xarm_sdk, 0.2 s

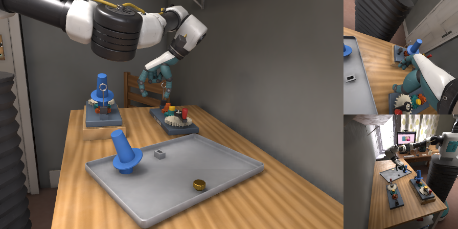R 347 -489 165, 0 0 -100, -12 99 0, 56, tips 15 11 124, 24 82 125, 6 83 125, -9 40 66, -21 39 59. Base. Camera -443 -791 354, 91 28 -29, 31 -95 4
arm.set_servo_cartesian([346.9, -489.4, 164.8, 179.8, 0.1, -172.8])
arm.set_gripper_position(498)
arm.move_thumb(14.8, 11.1, 124.3)
arm.move_index(23.7, 82.1, 125.4)
arm.move_middle(6.2, 82.6, 125.4)
arm.move_ring(-9.5, 39.8, 65.5)
arm.move_little(-21.2, 39.3, 59.3)
base.move(0.0, 0.0, 0.0)

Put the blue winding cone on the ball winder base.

arm.set_servo_cartesian([347.2, -487.7, 165.6, 179.9, 0.1, -172.8])
arm.set_gripper_position(499)
arm.move_thumb(14.8, 10.6, 124.3)
arm.move_index(23.2, 82.1, 125.7)
arm.move_ring(-9.5, 40.3, 64.9)
arm.move_little(-20.6, 39.1, 58.9)
base.move(8.8, 14.6, -4.0)
